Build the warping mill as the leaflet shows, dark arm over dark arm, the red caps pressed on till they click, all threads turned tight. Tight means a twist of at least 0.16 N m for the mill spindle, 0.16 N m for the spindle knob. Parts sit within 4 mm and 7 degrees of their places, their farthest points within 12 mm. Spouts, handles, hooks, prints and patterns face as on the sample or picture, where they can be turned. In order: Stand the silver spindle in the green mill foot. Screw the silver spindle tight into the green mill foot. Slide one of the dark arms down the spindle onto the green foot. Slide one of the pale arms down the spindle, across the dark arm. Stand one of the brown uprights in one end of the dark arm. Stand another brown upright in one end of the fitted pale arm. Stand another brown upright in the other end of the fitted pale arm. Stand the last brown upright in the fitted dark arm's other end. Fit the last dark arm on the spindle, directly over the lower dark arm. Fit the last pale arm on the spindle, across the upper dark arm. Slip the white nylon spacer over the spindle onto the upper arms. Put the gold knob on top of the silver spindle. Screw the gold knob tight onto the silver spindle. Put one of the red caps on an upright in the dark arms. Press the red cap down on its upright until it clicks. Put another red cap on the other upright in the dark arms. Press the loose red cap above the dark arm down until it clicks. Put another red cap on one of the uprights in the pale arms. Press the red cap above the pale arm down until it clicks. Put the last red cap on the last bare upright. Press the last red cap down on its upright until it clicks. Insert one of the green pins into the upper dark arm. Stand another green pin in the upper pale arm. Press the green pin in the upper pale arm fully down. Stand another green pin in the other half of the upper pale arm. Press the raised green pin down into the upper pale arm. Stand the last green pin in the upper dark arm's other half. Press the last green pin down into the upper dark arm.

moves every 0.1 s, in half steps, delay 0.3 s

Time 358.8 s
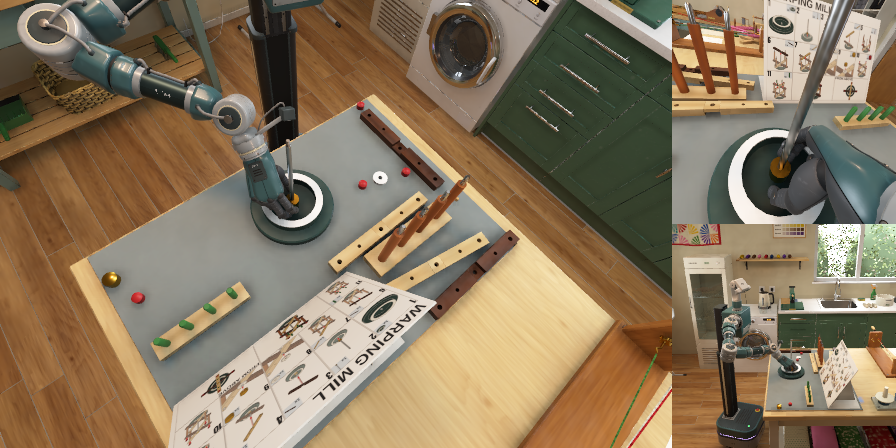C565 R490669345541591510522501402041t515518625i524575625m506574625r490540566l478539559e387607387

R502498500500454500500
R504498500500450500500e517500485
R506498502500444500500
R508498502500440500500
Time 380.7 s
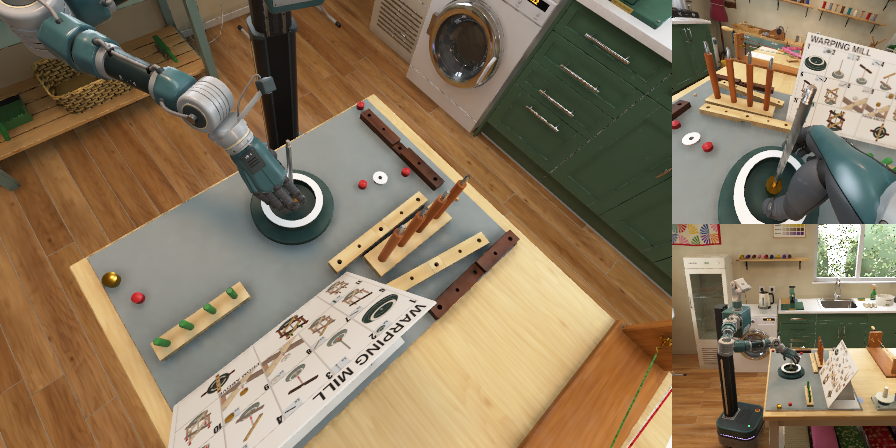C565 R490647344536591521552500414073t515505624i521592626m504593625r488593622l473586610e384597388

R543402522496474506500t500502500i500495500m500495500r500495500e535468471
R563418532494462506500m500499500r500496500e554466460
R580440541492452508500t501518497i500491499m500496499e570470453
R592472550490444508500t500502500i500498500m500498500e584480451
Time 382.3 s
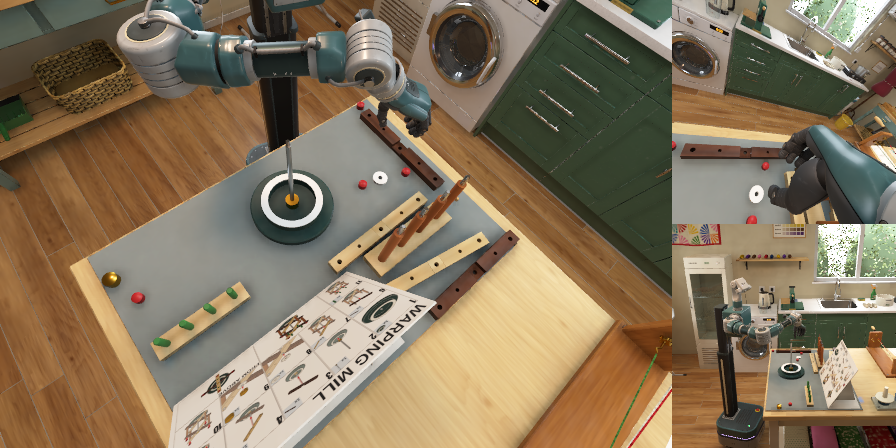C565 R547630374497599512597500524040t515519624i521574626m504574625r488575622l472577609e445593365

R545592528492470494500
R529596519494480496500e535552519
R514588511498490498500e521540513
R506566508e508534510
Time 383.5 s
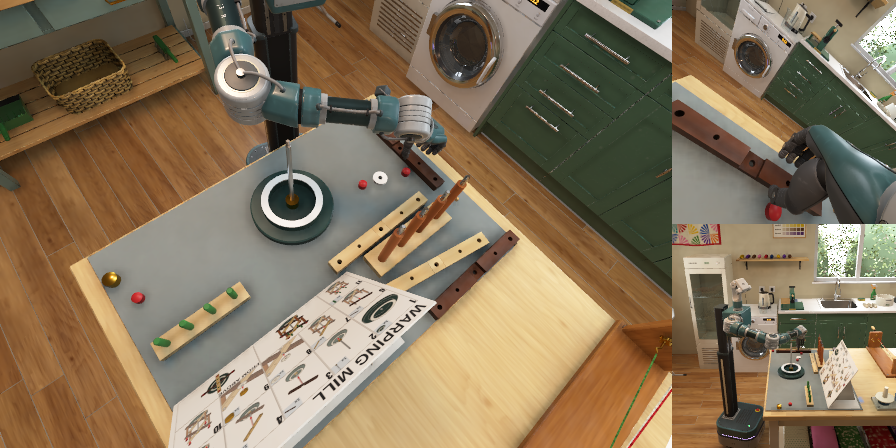C565 R567666385500600501577499564040t515519624i521574626m504574625r488575622l472577609e469613371

R500518504
R500514504
hold
R500502502
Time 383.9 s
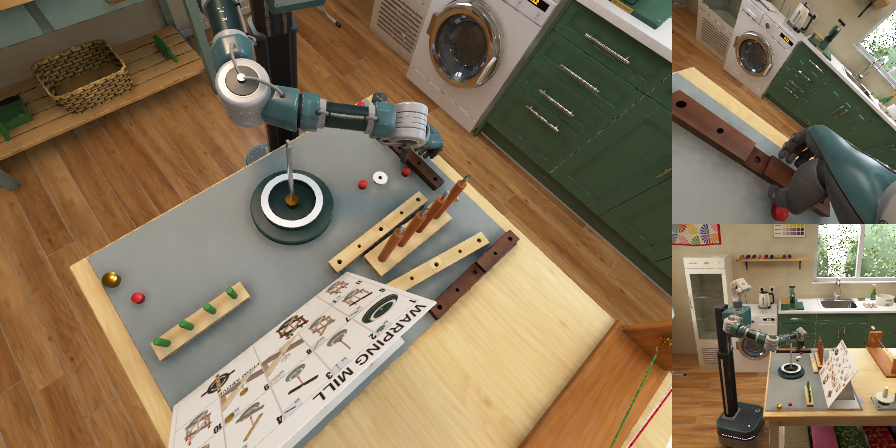C565 R566671385501600500576499565040t515519624i521574626m504574625r488575622l472577609e469616371

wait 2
Rt500503500i500497500m500497500r500497500l500498500
Rt500505500i500494500m500495500r500495500l500496500
Rm500495500r500495500l500496500
Rt500504500i500494500m500495500r500495500l500496500
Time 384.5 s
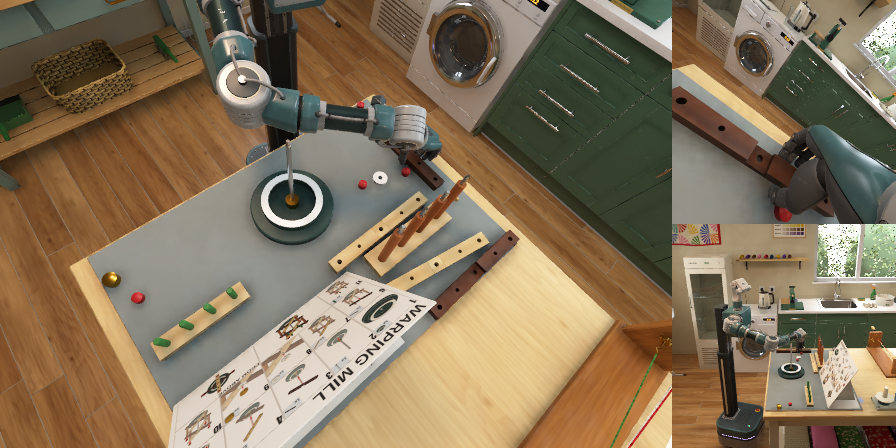C565 R567673385501600500576499565040t515519624i521574626m504574625r488575622l472577609e469617372

Rt500504500i500499500m500495500r500495500l500495500
Rt500499500m500495500r500495500l500495500
Rt500505499i500496499m500499499r500499500l500493500
Rt501515497i500491498m500498499r500498499
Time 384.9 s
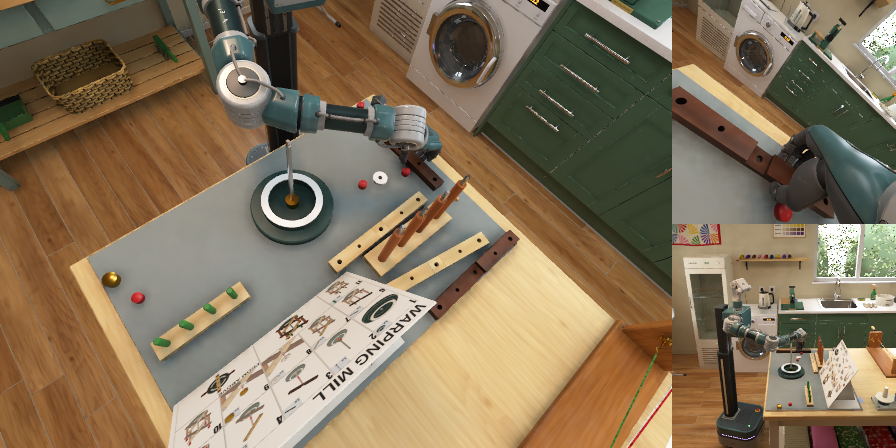C565 R567673385501600500576499565030t515524625i521568626m504569626r488568622l472572609e469617372

Rt502524493i500488497m500496498r500497499
Rt502524493i499488497m500495498
R500496504t502524493i499486496m500493498l500499500
R500482504
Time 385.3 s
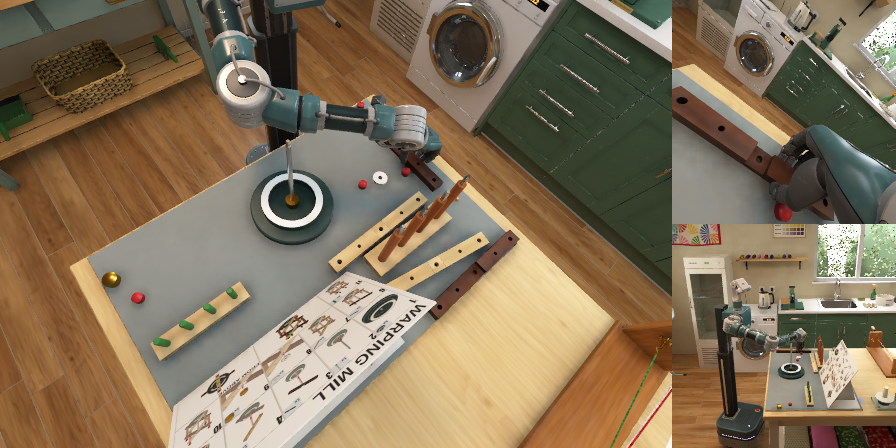C565 R566673385501600500576499565028t515524625i521567625m504567625r487567622l472564609e469617372

R500462502t501523493
R494436498498504500500m500494498e490462488
R482418493500510500500e475448481
R463412481500520500500e451450478
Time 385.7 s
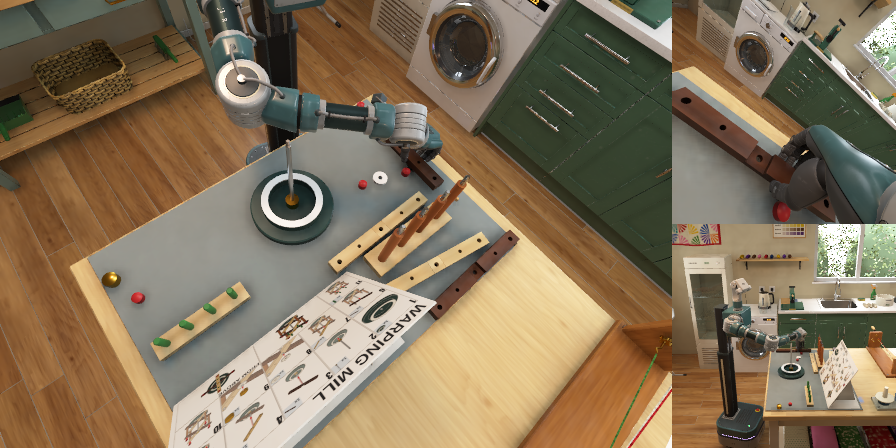C565 R566670385501600500576499565027t516525624i521567626m504567625r487566622l472563609e469617371

R445416470500530500500e427452477
R433422463500538500500
R426428461502540502500
R426430461500540500500
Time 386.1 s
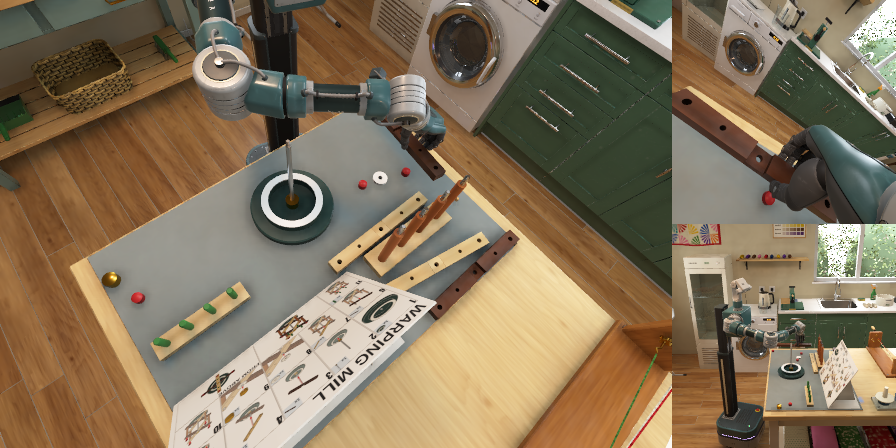C565 R561653382501600500583500556027t516525624i521567626m504567625r487566622l472563609e462607368

R426432461500540500500
R426432461500542500500
R426432461500542502500e418454511
R426432461502540502500
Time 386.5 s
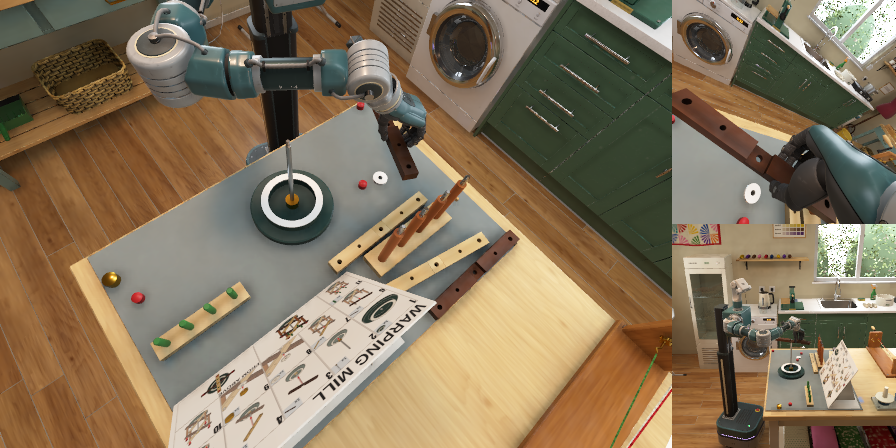C565 R545638373501600499596499529027t516525624i521567626m504567625r487566622l472563609e443597365

R426432461502540500500
R426432459500542500500t499523493
R426432461500542502500
R426432461500540502500e443468524
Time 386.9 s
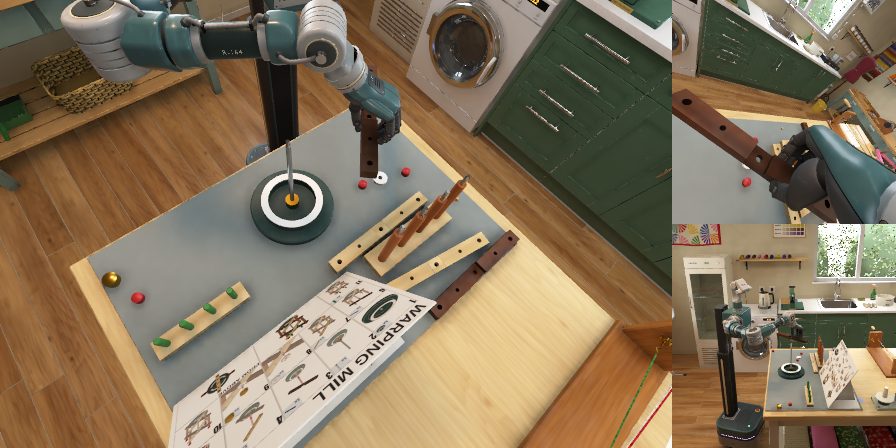C565 R528623363501600500600499498027t516525624i521567626m504567625r487566622l472563609e425588367

R426432461500540500500e447470526
R426432461500542500500e453474526
R426434459500542500500e459478526
R426436459500542502500
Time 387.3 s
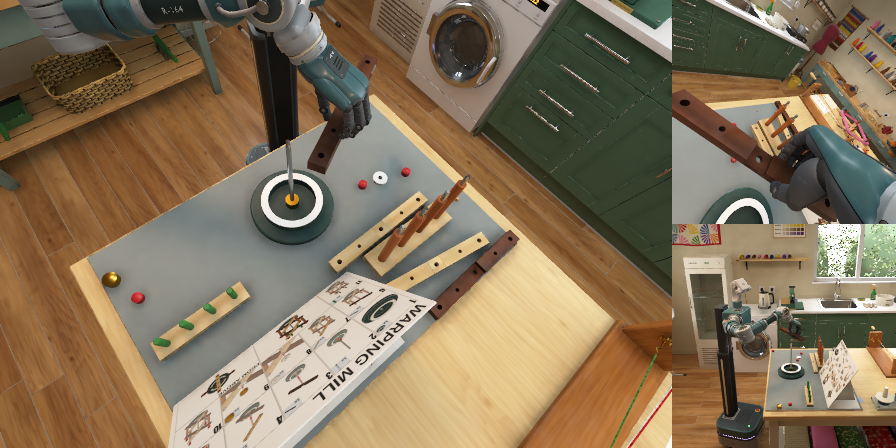C565 R512609354501600500594499467027t515525624i521567626m504567625r487566622l472563609e411582372

R426446461500540502500
R437474464498536500500
R447508470498530500500
R465544481500520502500
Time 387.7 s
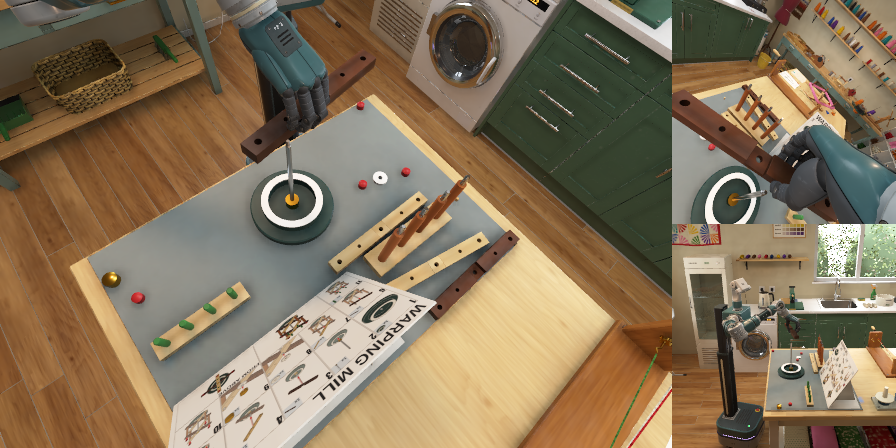C565 R495595344500600500579500439027t515525624i521567626m504567625r487566622l472563609e401576378

R480566491500512502500
R492564498
R498546502
R502522504
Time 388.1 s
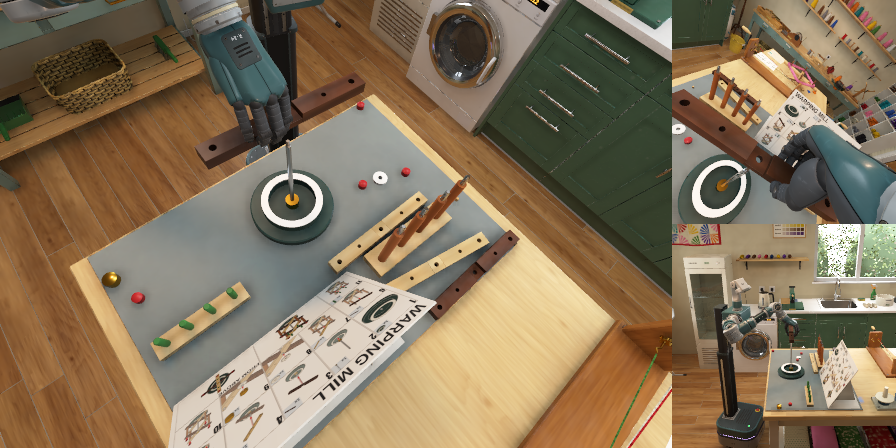C565 R485599338500600500566500425027t515525624i521567626m504567625r487566622l472563609e395578381

R502506504
hold
hold
R502498502502498498500
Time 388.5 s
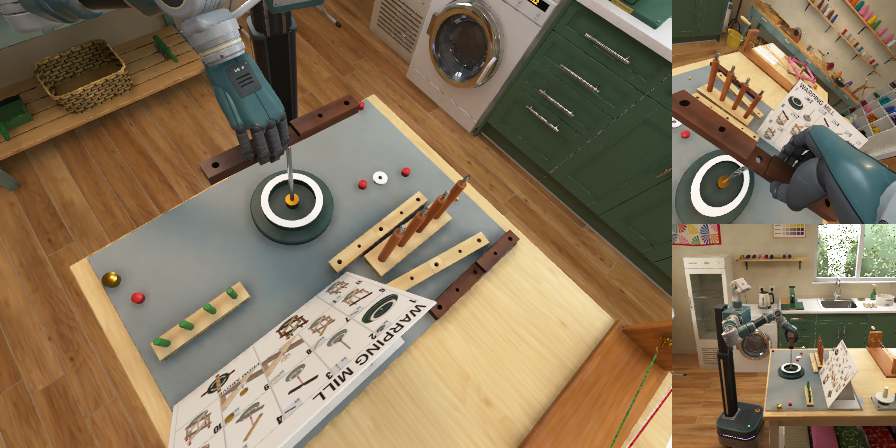C565 R484608338500600499565500424027t515525624i521567626m504567625r487566622l472563609e392583382

R502500502504498496500
R502504502506496496500
R502506504506496496500e490500506
R502508504
R500510504
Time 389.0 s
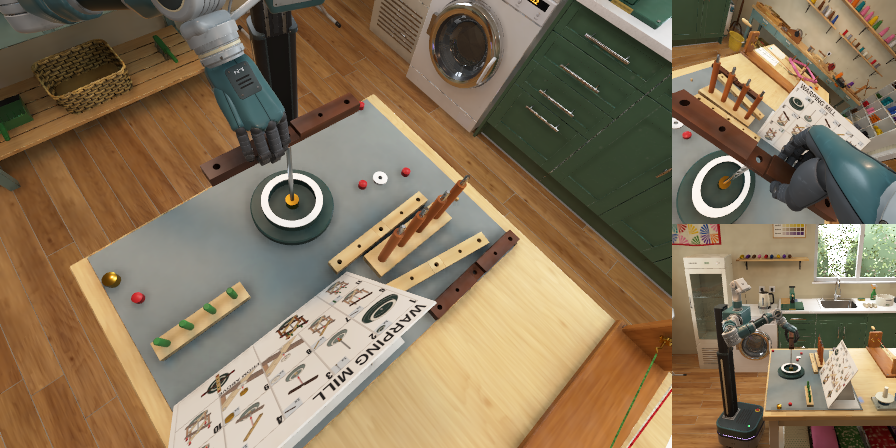C565 R484608337501600501566500425027t515525624i521567626m504567625r487566622l472563609e392583382

R502512504
R502512502
R502514504
R500512504
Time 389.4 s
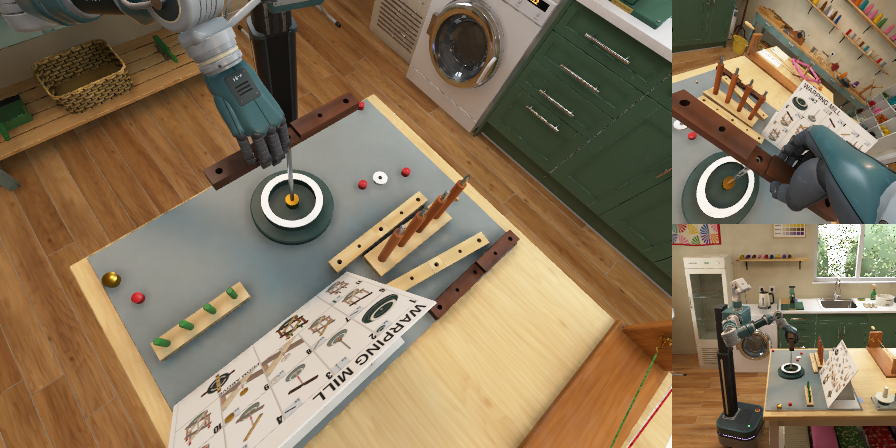C565 R484610338503600503567500426027t515525624i521567626m504567625r487566622l472563609e391583383

R500506504
hold
hold
hold
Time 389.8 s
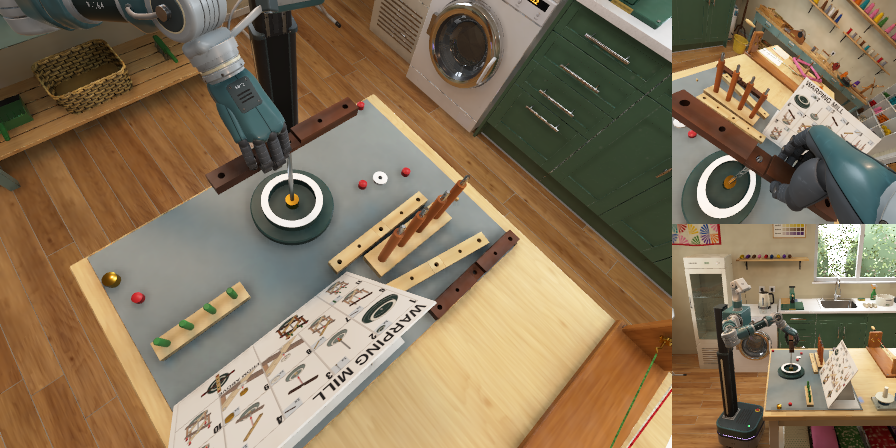C565 R484614338503600503567501426027t515525624i521567626m504567625r487566622l472563609e391584383

R502516504
R502536504
R500558502
R500574502
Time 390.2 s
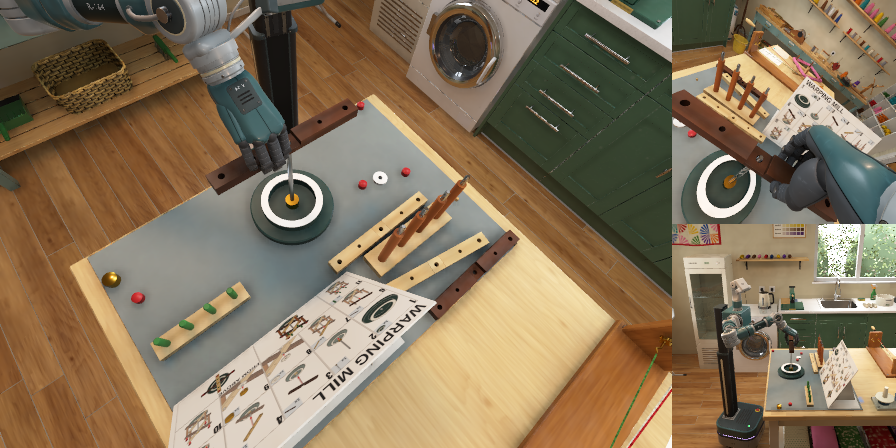C565 R484614338503600503567500426027t515525624i521567626m504567625r487566622l472563609e391584383

R502582504
R502584504500498500500
R502582504e494518504
R500582504
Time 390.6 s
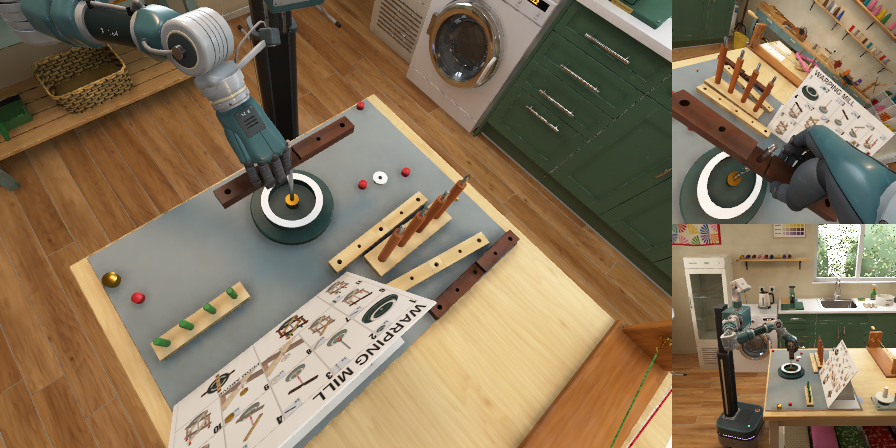C565 R484628338503600503567501426027t515525624i521567626m504567625r487566622l472563609e389589384

R500582504
R500580502
R502566502
R502550504500500500500
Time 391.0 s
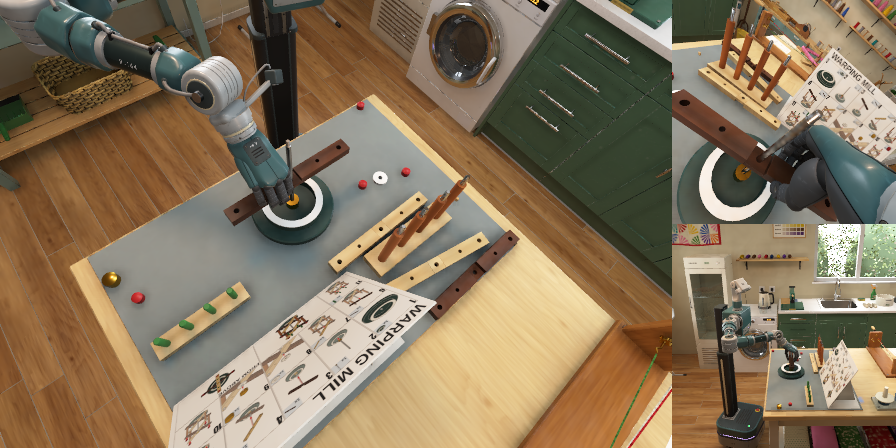C565 R484647338503600504568501426027t515525624i521567626m504567625r487566622l472563609e389593384

R502534504
R500524504
R500512504
hold
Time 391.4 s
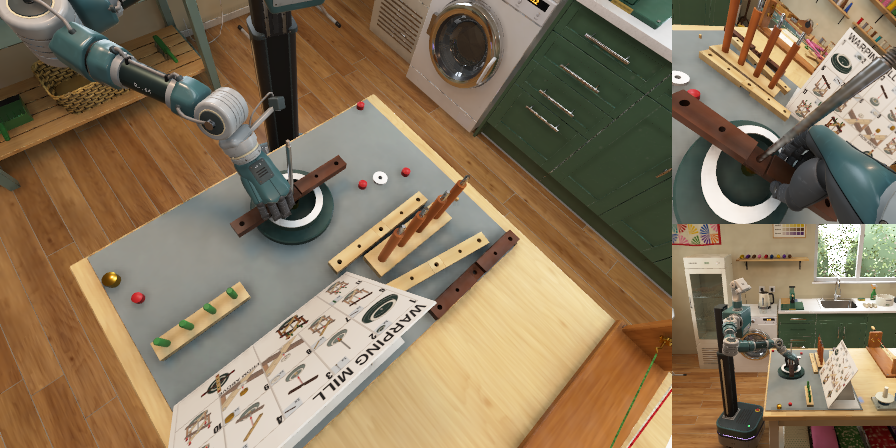C565 R484660338503600504568501426027t515525624i521567626m504567625r487566622l472563609e389598384

hold
R502500502t499512497i500493498m500497499r500498499
Rt500499500i500499500m500499500r500499500
Ri500501500m500501500r500501500l500501500
Rt500499500i500502500m500502500r500502500l500502500
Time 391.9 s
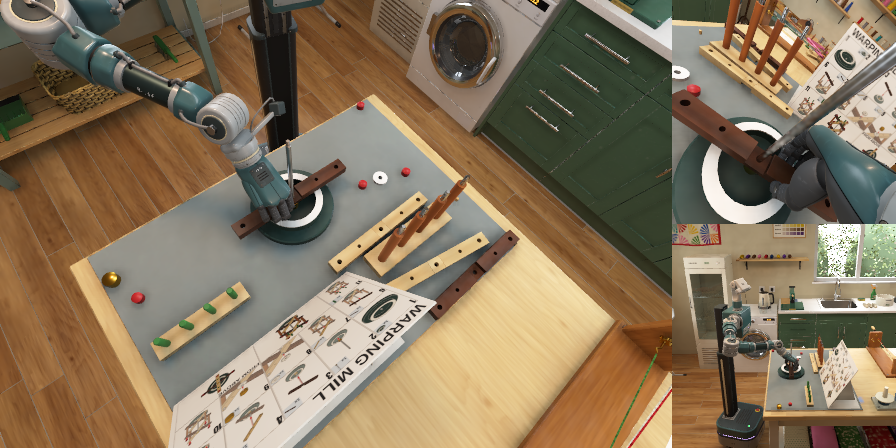C565 R484663338503600504568501426027t515525624i521567626m504567625r487566622l472563609e390599384

R500500504t500499500i500503500m500503500r500503500l500503500
Rt500498500i500503500m500503500r500504500l500504500
Rt500494500i500506500m500506500r500508500l500511500
Rt500495500l500512500
Rt500497500
hold
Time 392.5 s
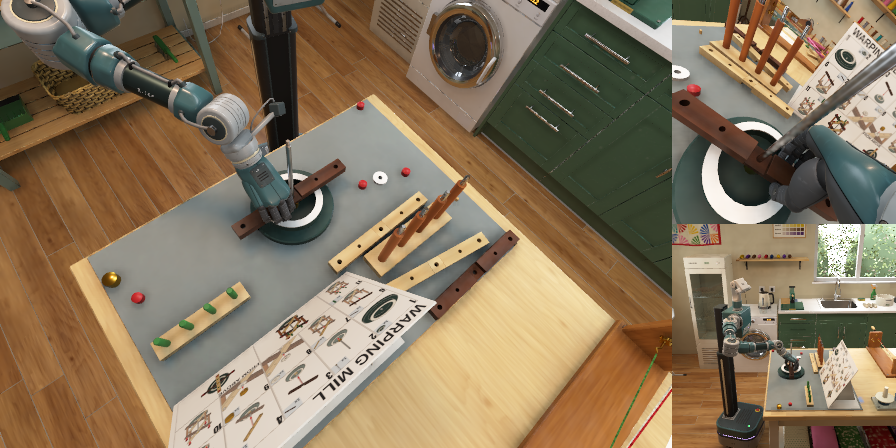C565 R484663338503600504568501426033t515522625i521570626m504570625r487570622l472566609e390599383

hold
hold
hold
hold
R502482502
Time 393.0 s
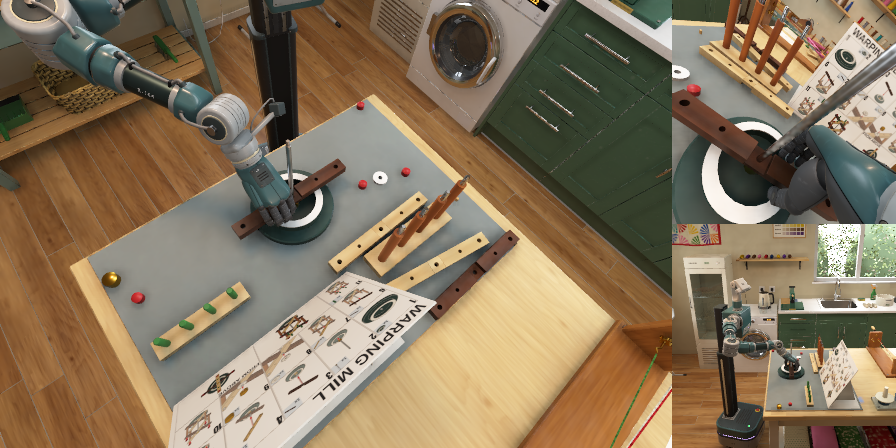C565 R484663338503600504568501426042t515518625i521575626m504575625r487576622l472578609e390599383

R500464502500502500500
R498444500500506498500t500501500
R496430500500510496500
R494410498500516494500e486472509
R492396496498518492500e490468510
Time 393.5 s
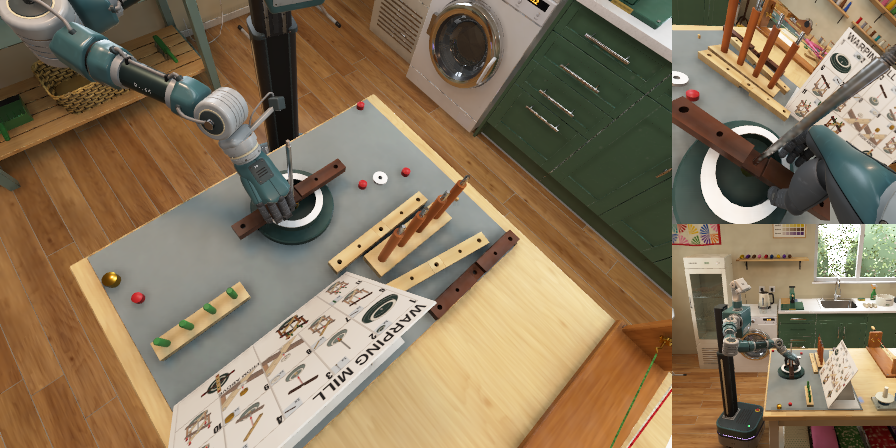C565 R484658338503600504567501426042t515518625i521575626m504575625r487576622l472578609e389598384

R494390494498520492500
R494390496498520492500
R498388494498522492500
R504390494498524490500
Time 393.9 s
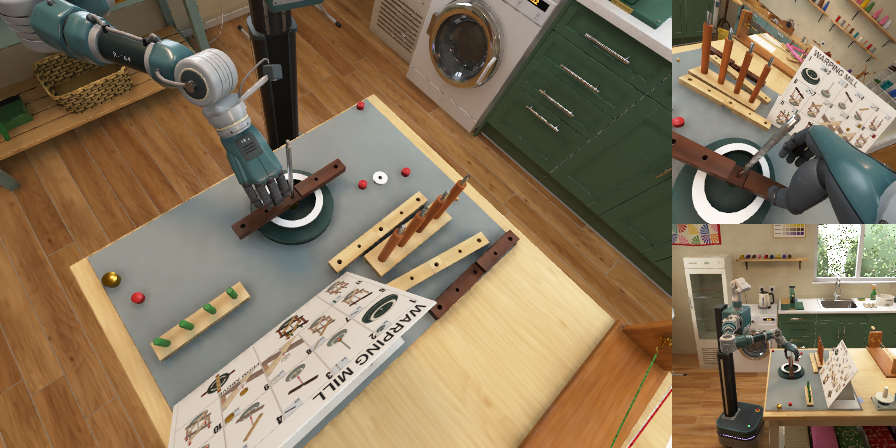C565 R483638336509600502557497418042t515519625i521575626m504575625r487576622l472578609e387593386

R520402491496530488500e523466485
R538418491494534488500
R558454488492536488500
R572496487492536488500
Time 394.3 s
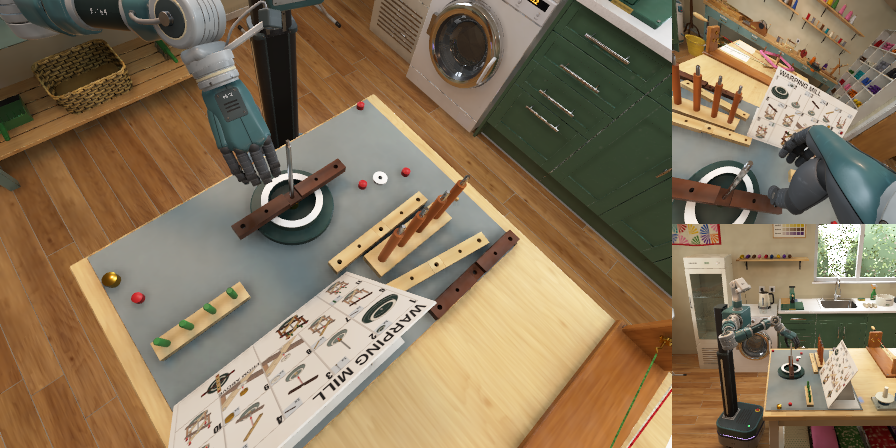C565 R483614334516599498541491409042t515519625i521575626m504575625r487576622l472578609e388588385

R582534489492534488500
R584560493492530490500
R582574495492526492500e581520461
R578578495492522492500e581522467
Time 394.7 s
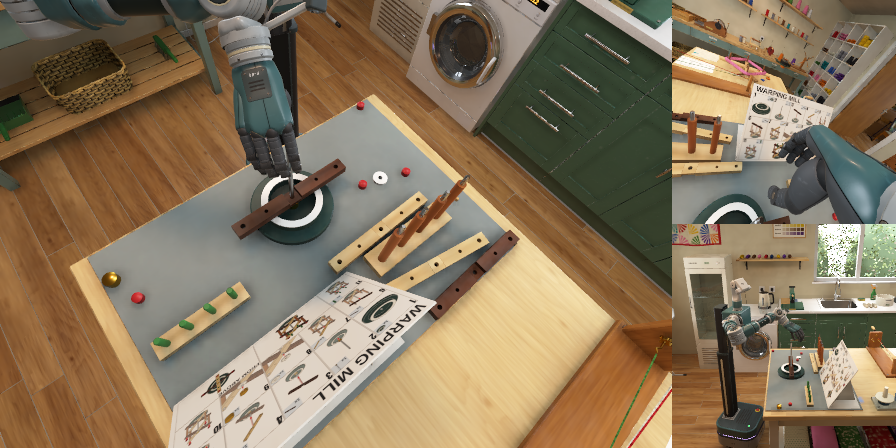C565 R496607330523597487515484402042t515519625i521575626m504575625r487576622l472578609e399582378

R574580495492520492500
R574582495492518494500
R574582495492518496500
R574582495494520496500e596542486
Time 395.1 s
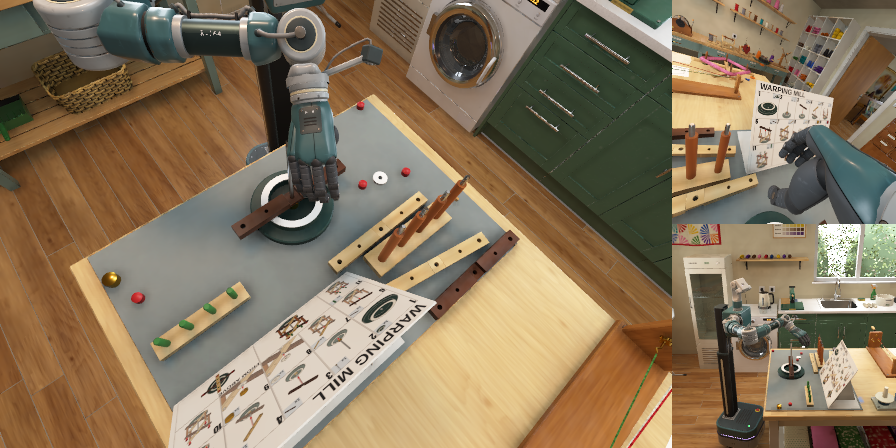C565 R514624328525594478495478403042t515519625i521575626m504575625r487576622l472578609e417585369

R574582495494520494500
R572580495492518494500
R562582498492516496500
R548578498494512498500e573548513
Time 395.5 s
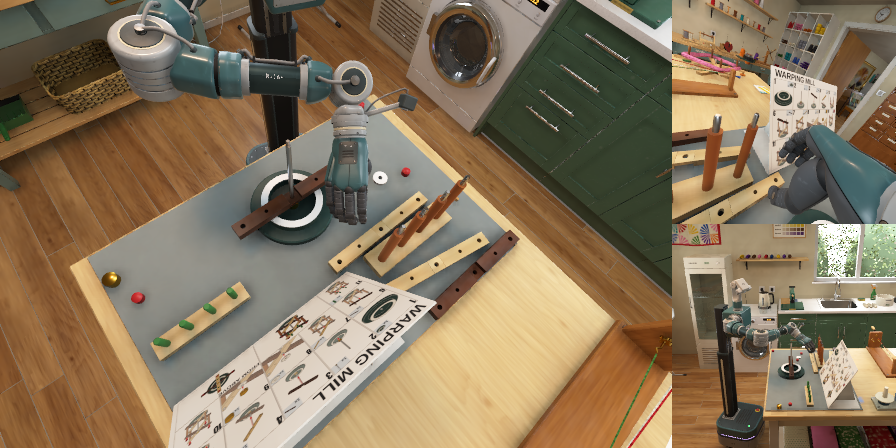C565 R530642326525592469480474405042t515519625i521575626m504575625r487576622l472578609e437595365

R526564501e542534510
R510544502498502500500e518524507
R500524502e508516504
Re504506502
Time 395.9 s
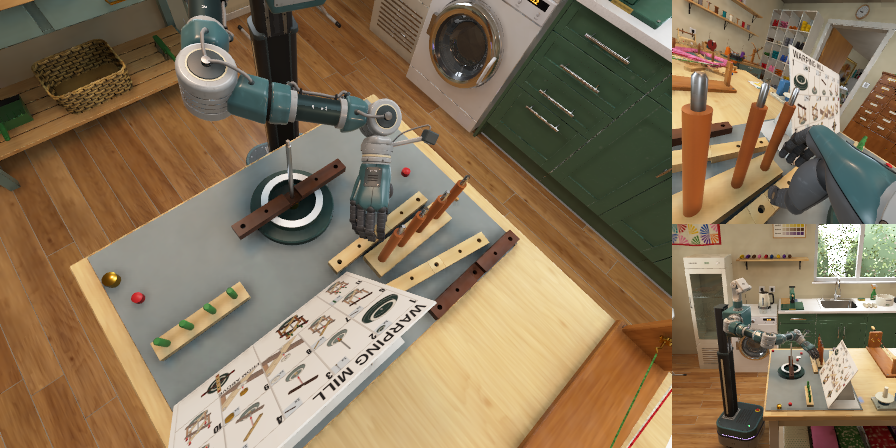C565 R542659325523590463470470409042t515519625i521575626m504575625r487576622l472578609e455606366

hold
hold
R502508504500500498500
R500518504
